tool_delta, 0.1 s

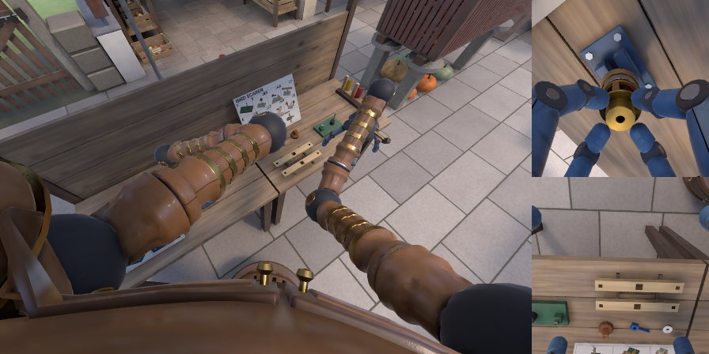R 371 726 563, 0 100 0, -99 0 15, 195, tips 0 -110 179, 109 0 179, 0 109 179, -109 0 179. L -358 892 432, 0 100 0, -73 0 68, 39, tips 0 29 179, 29 0 179, 0 -29 178, -29 0 179. Base. Camera 1057, 0 87 49, 100 0 0

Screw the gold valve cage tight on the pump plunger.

R500500500t500500500m500500500 L500500500500500502494t500495500i495500500m500504500r505500500 B500500500
